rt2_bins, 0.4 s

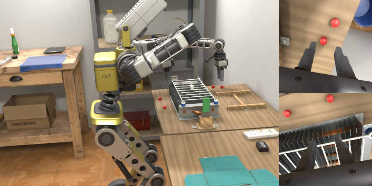R 268 65 124, 18 -1 -98, 4 100 0, 36. L 614 208 63, 9 0 -100, 4 100 0, 37. Base. Camera -20 -1479 654, 7 93 -36, 99 -10 -5

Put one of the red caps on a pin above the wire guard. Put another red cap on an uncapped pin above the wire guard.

0 95 149 86 129 157 128 170 134 126 120 128 127 128 170 128 128 128
